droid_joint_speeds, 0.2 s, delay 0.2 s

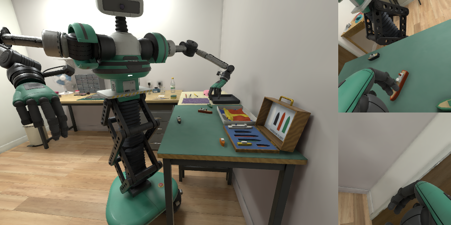R joints 68 109 -84 129 55 -24 38, 414 -396 200, 25 2 -97, 96 9 25, 21, tips 14 29 124, 24 65 125, 7 65 126, -10 40 66, -21 39 60. L joints 2 96 -34 74 133 -87 -142, 253 556 97, 0 0 -100, 36 93 0, 49, tips 15 -15 124, 24 -79 126, 6 -79 125, -10 -40 66, -21 -39 60. Torso joints 316. Base. Camera 845 -413 347, -72 63 -30, 67 74 -4

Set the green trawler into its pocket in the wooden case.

[0.00, 0.00, 0.00, 0.00, 0.00, 0.00, 0.00, 0.78, 0.000, 0.000, 0.000, 0.000, 0.000, 0.000, 0.000, 0.000, 0.000, 0.000, 0.000, 0.000, 0.000, 0.000, 0.000, -0.01, 0.14, -0.36, -0.11, -0.02, 0.01, -0.76, 0.48, 0.000, 0.000, 0.000, 0.000, 0.000, 0.000, 0.000, 0.000, 0.000, 0.000, 0.000, 0.000, 0.000, 0.000, 0.000, 0.000, 0.000, 0.000, 0.00]
